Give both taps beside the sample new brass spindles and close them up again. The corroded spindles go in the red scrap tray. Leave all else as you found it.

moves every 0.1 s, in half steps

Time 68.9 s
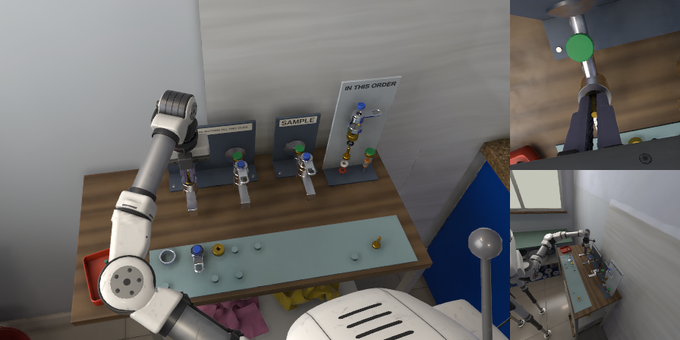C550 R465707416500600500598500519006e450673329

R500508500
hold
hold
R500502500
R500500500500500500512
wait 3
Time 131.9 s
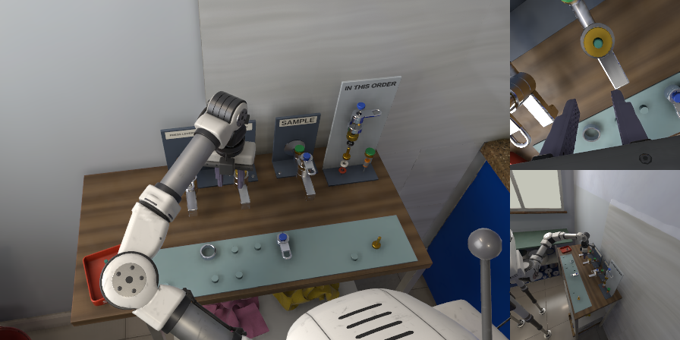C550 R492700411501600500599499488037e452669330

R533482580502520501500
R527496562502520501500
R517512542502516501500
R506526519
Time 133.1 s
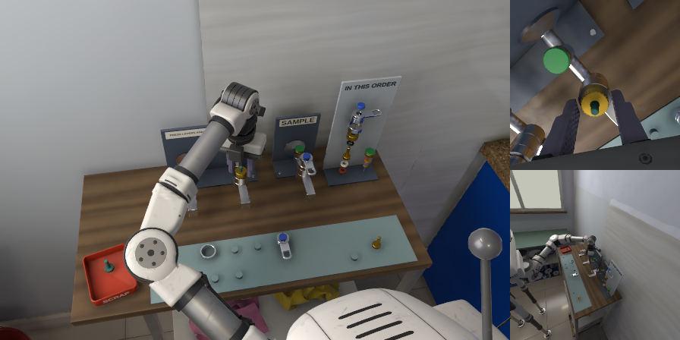C550 R497706423500600500596500472037e459671342

R500502500500504500500
R500500500500504500500
R500500500500504500500
R500502500500504500500
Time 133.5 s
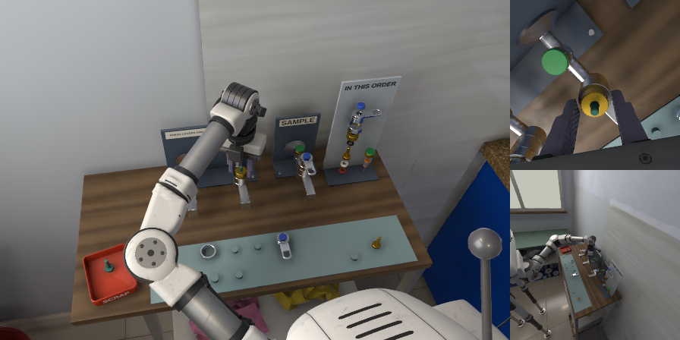C550 R497706423500600500595500469037e459672342

hold
hold
R500500500500500500463
hold
hold
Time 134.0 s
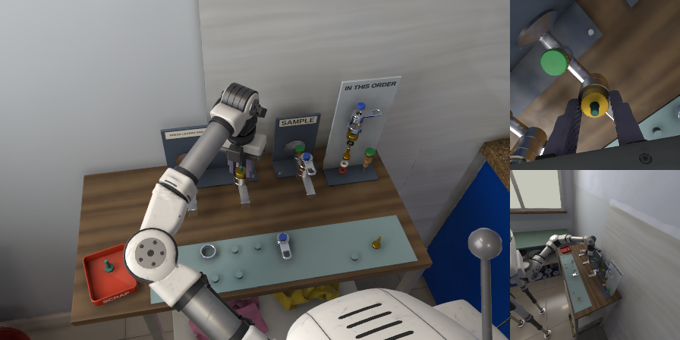C550 R497707423500600500595500469029e458672342

hold
hold
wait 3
R500500500500454500500
R502498501498408499500
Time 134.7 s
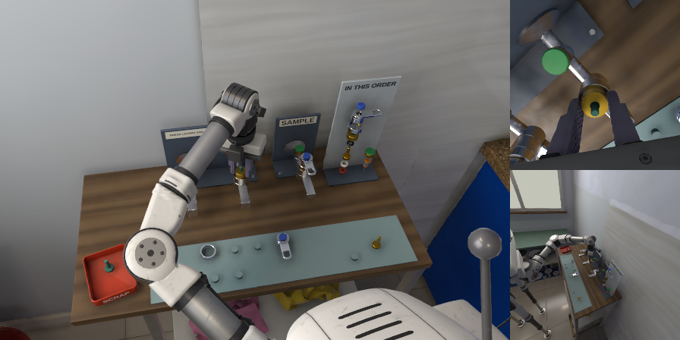C550 R497707423500600500598500479028e459671342

R500498500498384499500
R500498500498384499500
R500498500498384499500
R501496498498384499500
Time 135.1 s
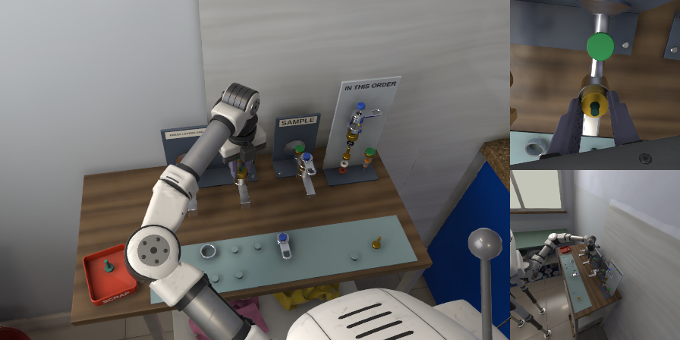C550 R497706423499600501581500558028e460666340

R500496500499384497500e503490497
R501496498499384497500
R501496498499384497500e499504504
R501496498498384499500
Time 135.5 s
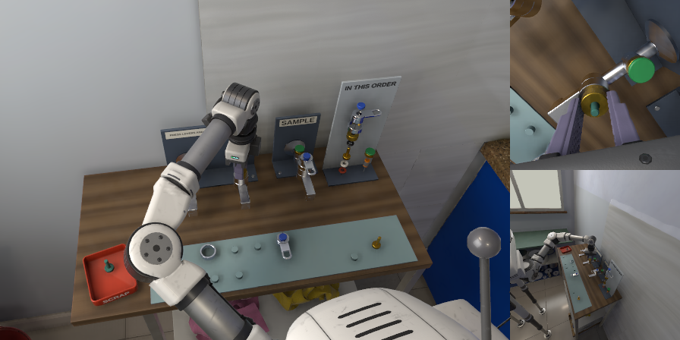C550 R497706423499600500511500599028e460664340

R501496498499384497500e499506504
R501496498499384497500e499506502
R501496498499384497500e501500503
R501496498499384497500e499502502
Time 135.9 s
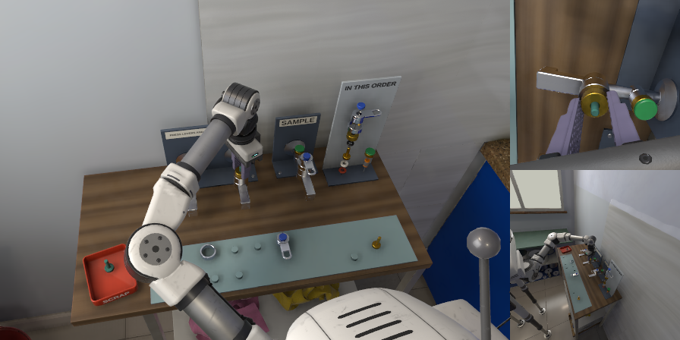C550 R497706423499600501434499575028e461664340

R501496498499384497500
R501496498499384497500e499506504
R501496498499382497500
R501496498499382497500e497506501
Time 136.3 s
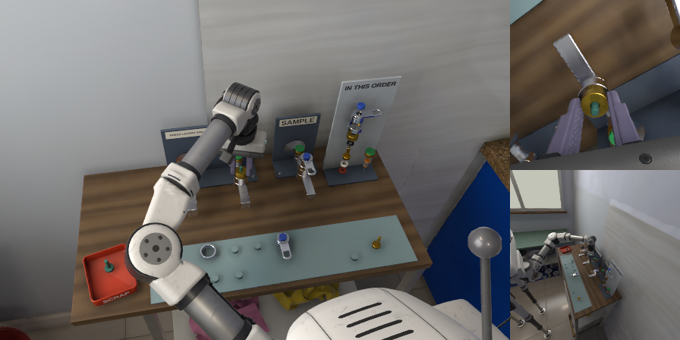C550 R497706423499600501401499512028e461664340

R501496498499384496500e497506501
R501496498499384496500e498504499
R501496498499384496500e497506501
R503496499499384496500
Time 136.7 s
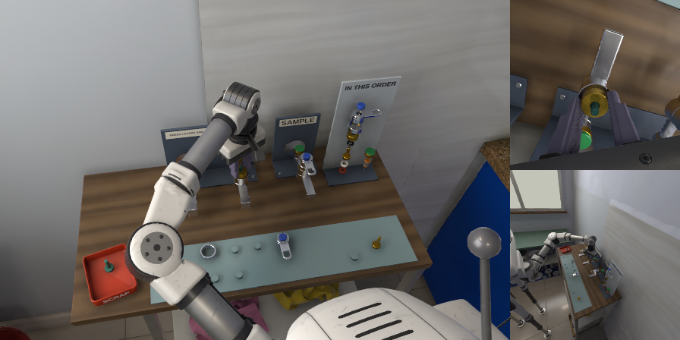C550 R497706423499600500432499426028e461664340

R503496499501384496500e499498497
R503496499501384498500e496504499
R503496499501384498500e497502497
R503496499501384498500e496504499
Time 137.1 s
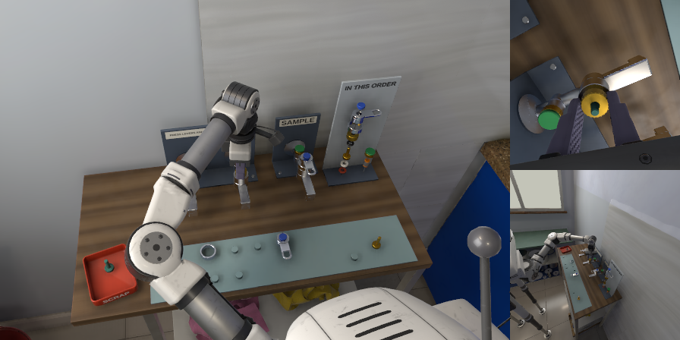C550 R497706423499600500509500400028e461664340

R503496499501384498500
R503496499501392498510
R503496499501430498500
hold
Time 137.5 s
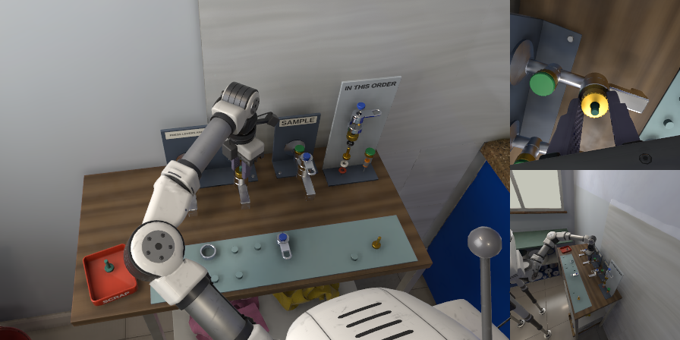C550 R497706423500600500572500430032e462661339

R500498500500496500500
R498502499500508500500
R498502499500546500500
R500500500500588500500e488532509
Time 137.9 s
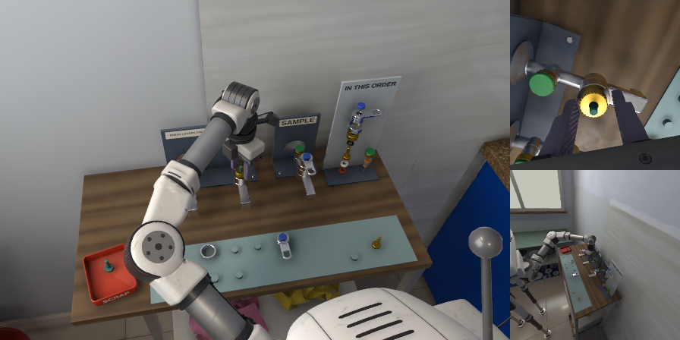C550 R497706422500600500564500423038e461662339

R499500502502612501500
R499500502502616501500
R500500500502616501500
R500500500500616500500
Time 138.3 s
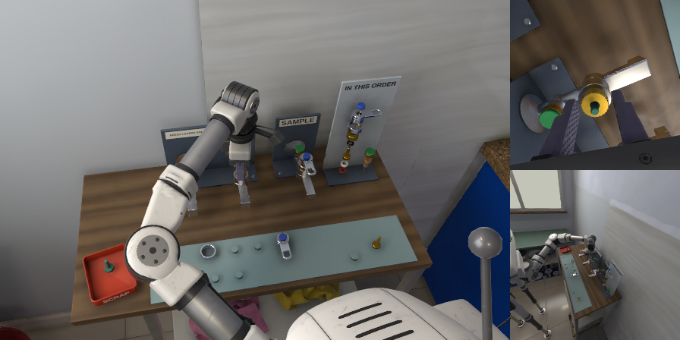C550 R497706423500600500488500401038e459668341

R500502500500616500500
R500500500502616501500
R500500500502616501500
R500500500502616501500e499510504
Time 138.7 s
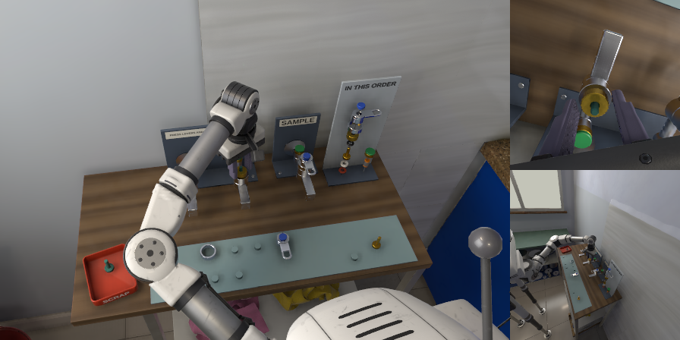C550 R497706423500600500418500442038e458673343

R500500500500616500500e502498501
R500500500502616501500
R500500500502616501500
R500502500502616501500e500498500
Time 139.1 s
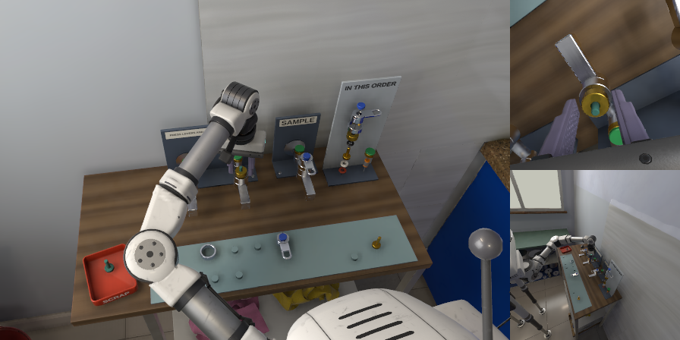C550 R497706422500600500402500522038e458675344

R500500500500616500500
R500498500502616501500e500500500
R500500500502616501500e501494498
R500502500502616501500
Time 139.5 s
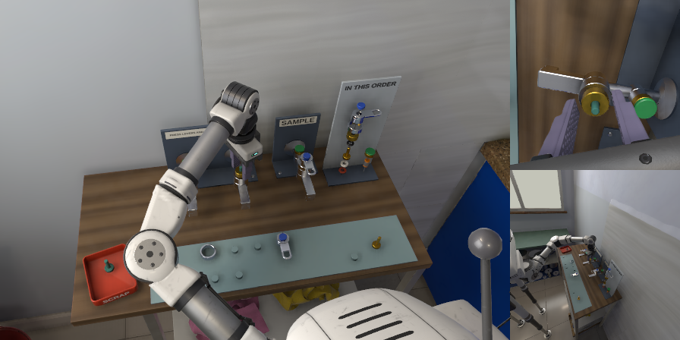C550 R497706423500600500451500587038e458674343

R500500500500616500500e500502500
R500500500500616500500e503492499
R500500500501616503500
R500500500502616501500
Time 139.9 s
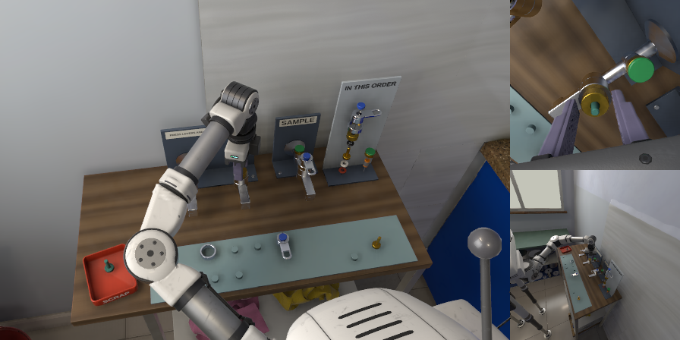C550 R497706423500600500532500595038e458674343

R500502500500616500500e501496498
R500502500502616501500
R500498500502616501500
R500500500502616501500
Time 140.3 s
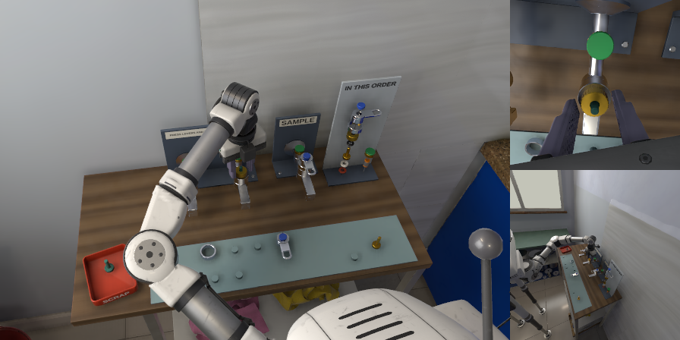C550 R497706422500600500592500540038e458675344

R499502502501608503500e501494498
R500502500499596502462e502484494
R501498498500566500500
R500500500500536500500
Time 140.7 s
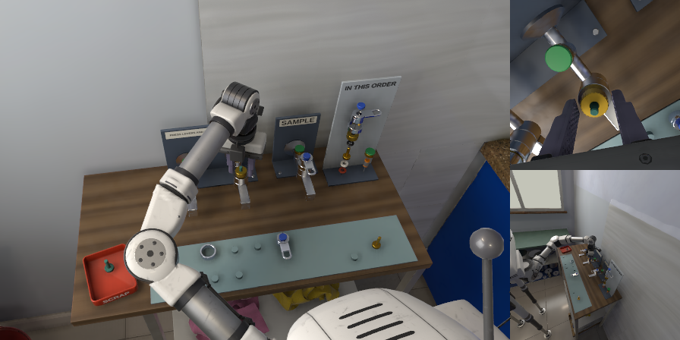C550 R497706422500600500597500475038e458674344

R500500500500514500500
R500500500
hold
hold
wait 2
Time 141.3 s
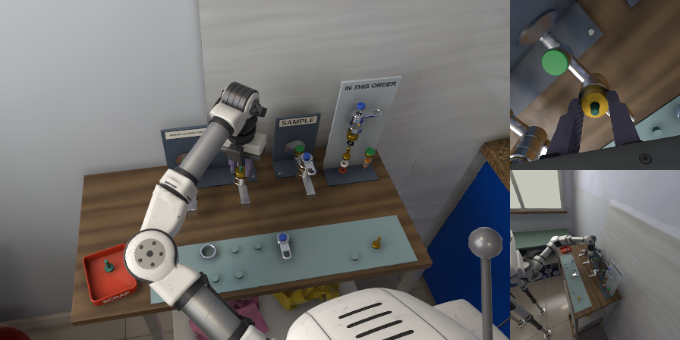C550 R497706423500600500595500469028e458675344

R500500500500454500500
R500498500500408500500
R500498500498386499500
R501498498498384499500
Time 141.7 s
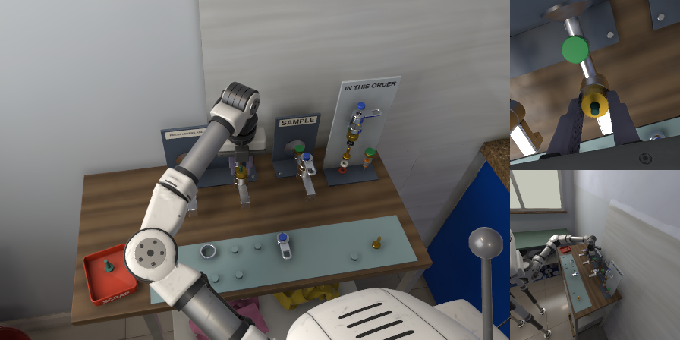C550 R497706423500600500598500520028e459672343

R501498498498384499500
R501496498499384497500
R501496498499384497500e510468491
R501496498499384497500
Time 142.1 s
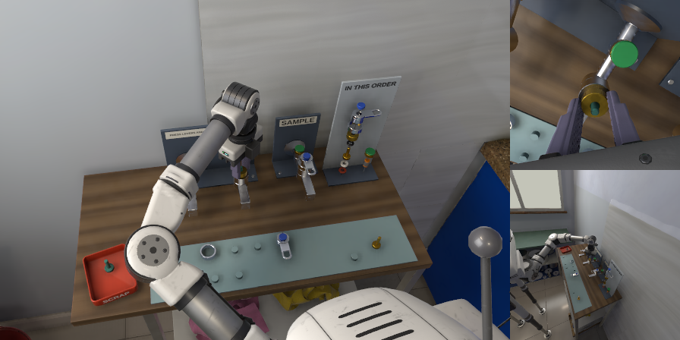C550 R497706423500600500551500586028e460666341

R501496498499384497500e503490497
R501496498498384499500
R501496498498384499500e499504502
R501496498499384497500e499504502
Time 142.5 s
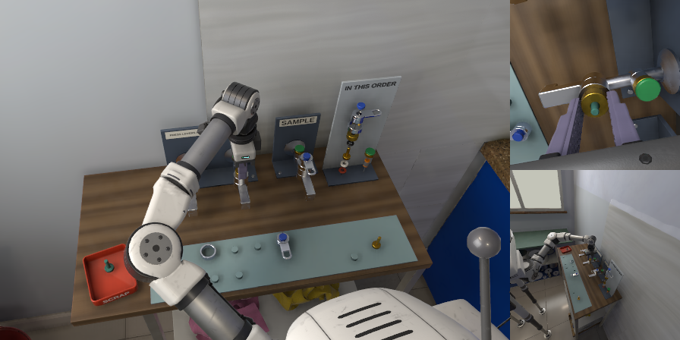C550 R497706423499600501470499595028e460664340

R501496498499384497500e500500500
R501496498499384497500e499502502
R501496498499384497500
R501496498499384497500e499506504
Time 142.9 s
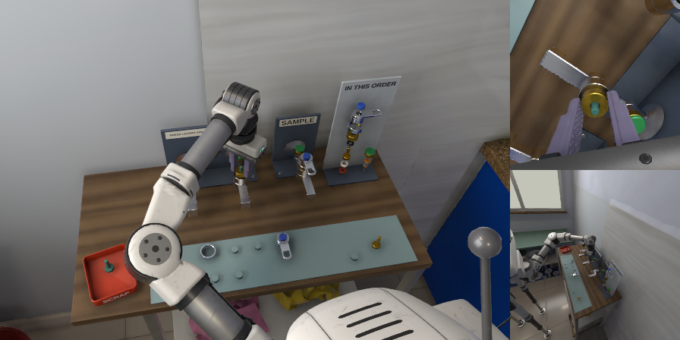C550 R497706423499600501409499542028e461664340

R501496498497384497500
R501496498499384497500e502498501
R501496498499384497500e498504499
R501496498499384496500
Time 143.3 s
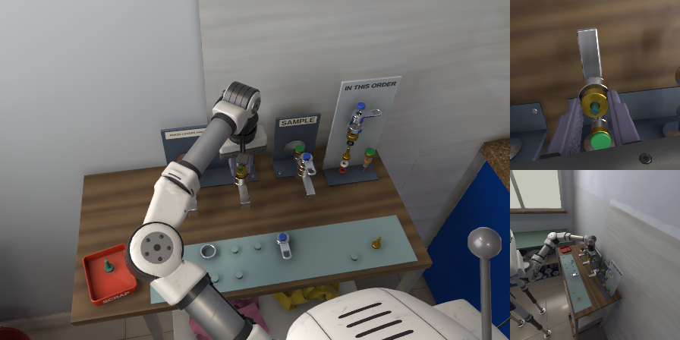C550 R497706423499600500408499461028e461664340

R501496498499384496500e497504501
R501496498501382498500e498504499
R503496499501384498500e497506501
R503496499501384498500e498502499
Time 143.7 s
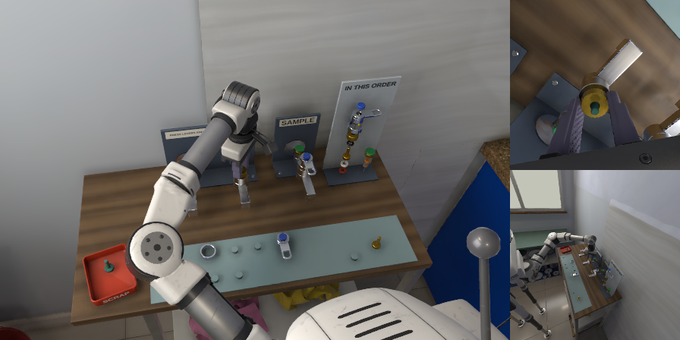C550 R497706423499600500468499405028e461664340

R503496499501384498500e499498497
R501496498501384498500e496504499
R501496498501384498500
R501496498501392498510
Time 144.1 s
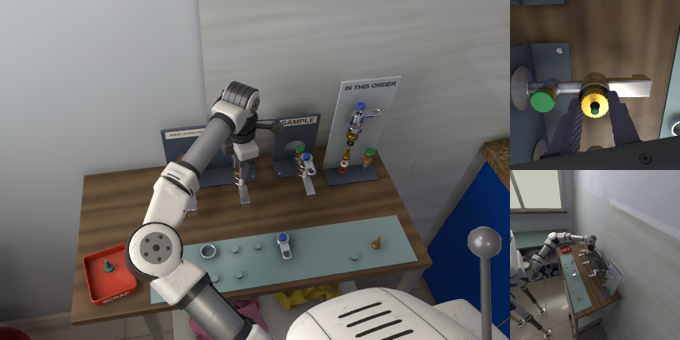C550 R497706423499600500548500413028e461663340

R503496499501430498500
R503496499501472498500
hold
R497502501500508500500
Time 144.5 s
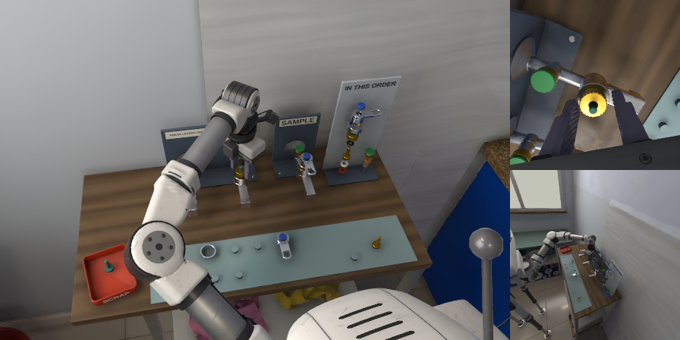C550 R497705422500600500573500432038e462661339

R497502501500546500500
R500500500500588500500
R500500500502612501500e490534511
R500502500502616501500
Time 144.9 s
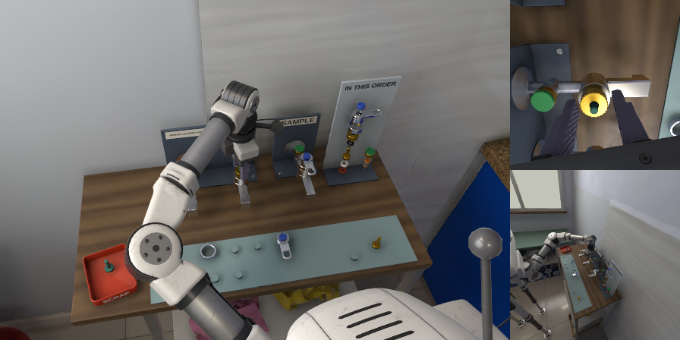C550 R497705423500600500529500404038e460665340

R500500500502616501500
R500498500502616501500
R500500500502616501500
R500502500502616501500
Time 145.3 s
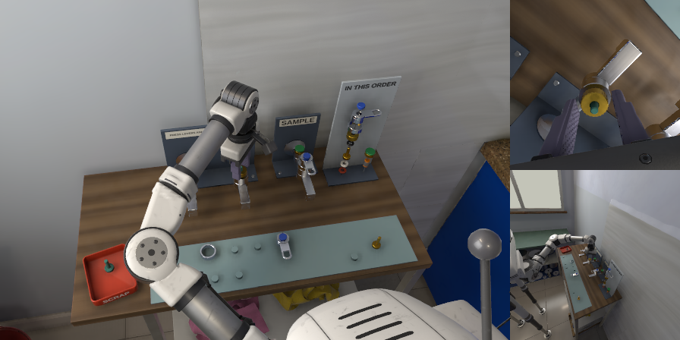C550 R497705422500600500449501414038e459671342

R500502500501616503500
R502500501499616502500e500510506
R502500501500616500500e501500503
R500500500500616500500
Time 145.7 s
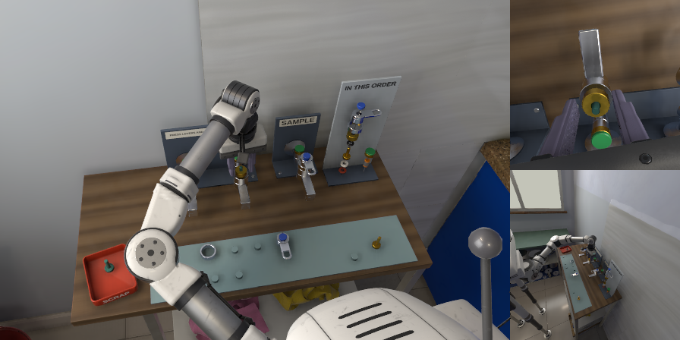C550 R497706423500600500402500481038e459673344

R498500499502616501500e499500497
R500500500502616501500e499494496
R500500500502616501500
R500500500500616500500e499510504
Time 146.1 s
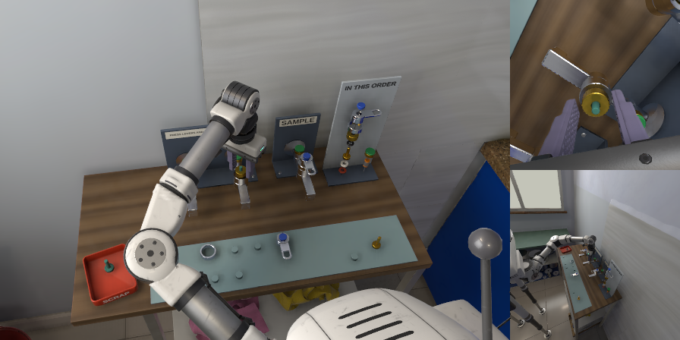C550 R497705422500600500420500560038e458674343

R500502500500616500500e501496498
R500500500502616501500
R500500500502616501500e499504502
R500500500500616500500e501494498
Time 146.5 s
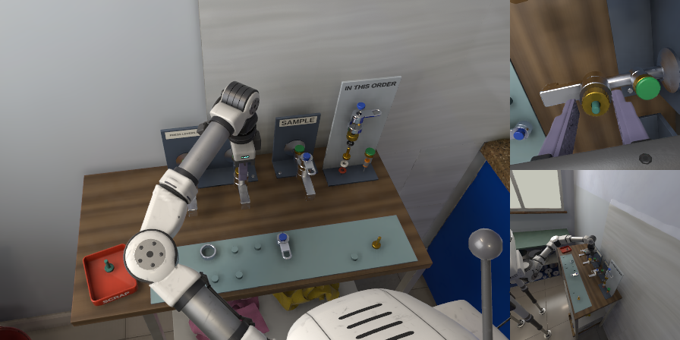C550 R497706422500600500490500600038e458674344

R500502500500616500500
R500500500502616501500
R500500500502616501500e501498498
R500500500501616503500
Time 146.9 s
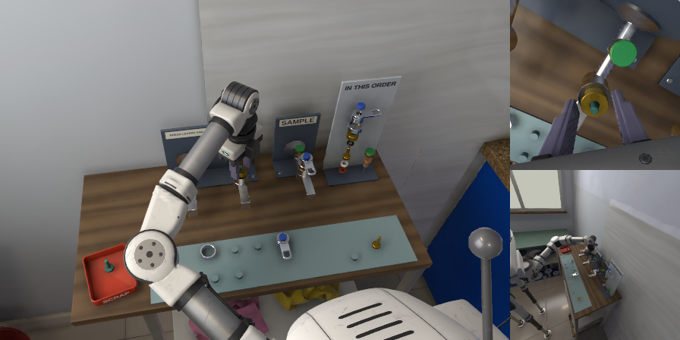C550 R497706423500600500567500574038e458674344

R500500500501616503500e500502500
R500500500500616500500
R498502499500608500500e501494498
R500502500500596500462
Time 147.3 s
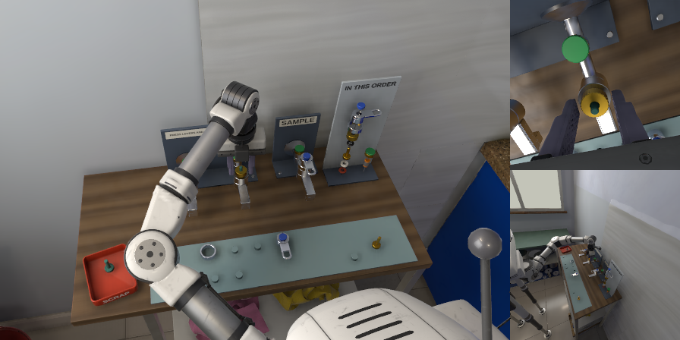C550 R497706423500600500600500501038e458675344

R500498500502566501500
R500500500502536501500
R498502499500514500500
hold
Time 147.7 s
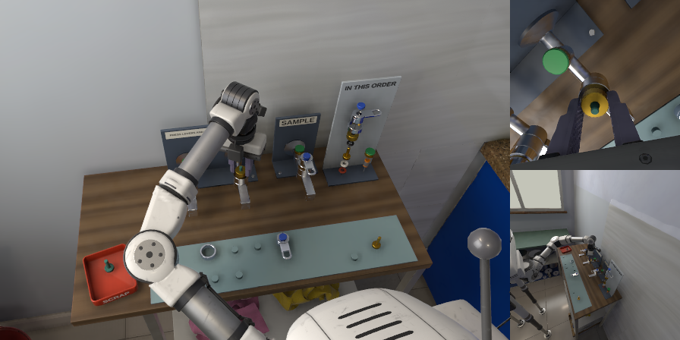C550 R497706423500600500595500469028e458675344

hold
hold
hold
R500500500498454499500
R500500500498408499500
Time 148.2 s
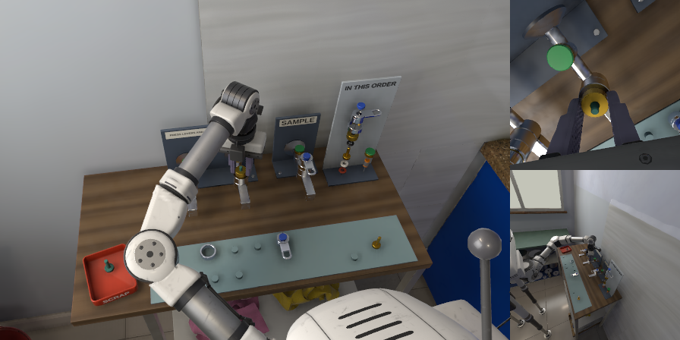C550 R497706423500600500599500490028e458675344

R500498500498386499500e504470489
R500498500498384499500
R501498498499384497500
R501498498499384497500
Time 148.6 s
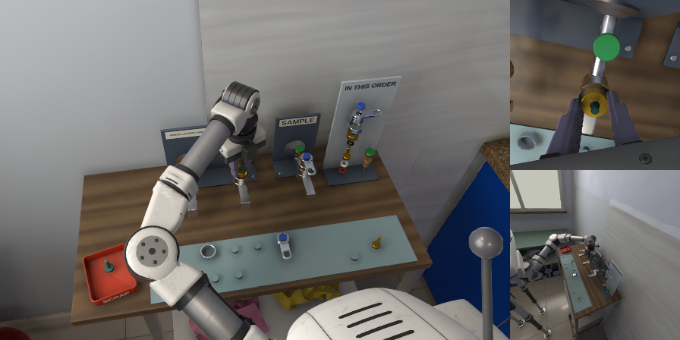C550 R497706423499600501575500566028e459669342

R501498498499384497500
R501498498499384497500
R501496498499384497500e503490497
R501496498499384497500
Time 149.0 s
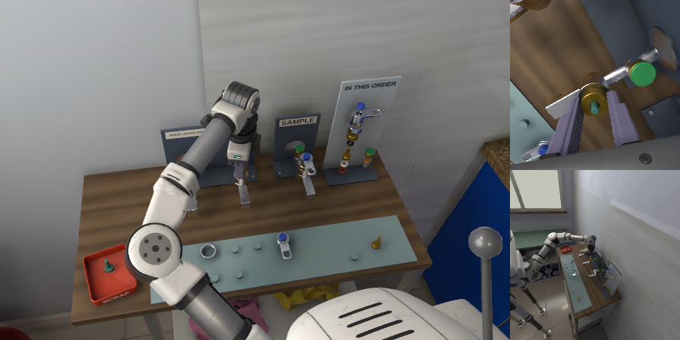C550 R497705423499600500501500600028e460664340

R501498498499384497500e503492497
R501496498499384497500e499502502
R501498498498384499500
R501496498499384497500e499504502
